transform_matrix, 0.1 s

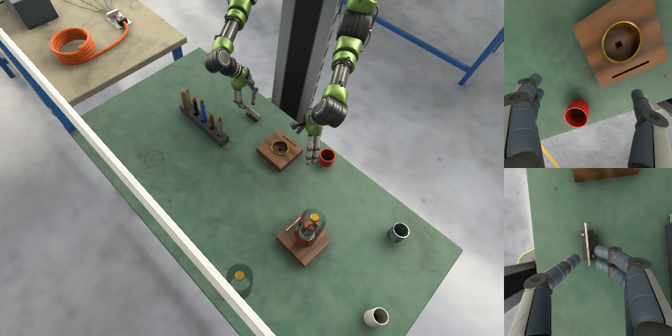R 457 -54 61, 16 39 -91, 92 -38 0, 21, tips 0 -20 146, 12 18 146, -12 18 146. L 580 224 94, 16 -3 -99, -80 -58 -12, 126, tips 0 75 145, 12 -74 147, -12 -74 147. Base. Camera 1268 291 1039, -47 -19 -86, -40 91 3
right matrix: 0.349 0.924 0.159 0.457 0.836 -0.384 0.392 -0.054 0.423 -0.004 -0.906 0.061; gripper: 0.021; thumb: 0.000 -0.020 0.146; index: 0.012 0.018 0.146; middle: -0.012 0.018 0.146
left matrix: 0.571 -0.804 0.164 0.580 -0.812 -0.583 -0.029 0.224 0.119 -0.117 -0.986 0.094; gripper: 0.126; thumb: 0.000 0.075 0.145; index: 0.012 -0.074 0.147; middle: -0.012 -0.074 0.147
base: 0.000 0.000 0.000

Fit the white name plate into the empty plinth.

right matrix: 0.345 0.925 0.158 0.458 0.838 -0.379 0.393 -0.050 0.424 -0.003 -0.906 0.043; thumb: 0.000 -0.020 0.145
left matrix: 0.571 -0.804 0.164 0.580 -0.812 -0.583 -0.028 0.224 0.118 -0.117 -0.986 0.094
